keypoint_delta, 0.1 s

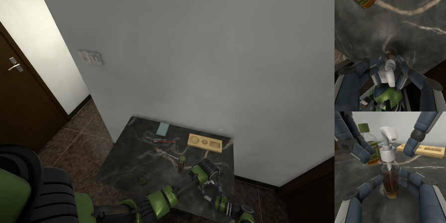R 243 961 293, -40 30 87, 91 0 41, 31, tips 0 -23 144, 12 25 146, -12 24 146. L 242 897 300, -4 100 -1, 92 4 40, 48, tips 0 33 146, 12 -32 147, -12 -32 147. Base. Camera 1024, 0 72 69, 100 0 0

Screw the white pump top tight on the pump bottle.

R500500500513501506487501494t500532485i500474491m500473490 L500504501492499496508500503t500495500i500506500m500506500 B500500500
